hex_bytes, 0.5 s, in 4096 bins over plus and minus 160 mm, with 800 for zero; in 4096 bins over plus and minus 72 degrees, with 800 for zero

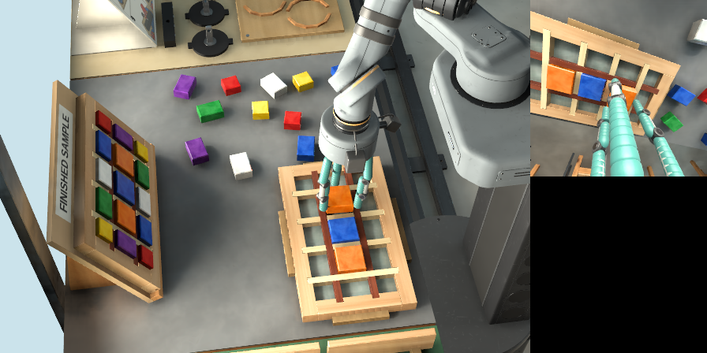R 108 1297 929, -5 100 -6, -92 -3 39, 59. Base. Camera 1351, -2 80 60, 100 2 0

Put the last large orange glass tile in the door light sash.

81980889981D781800958800800800
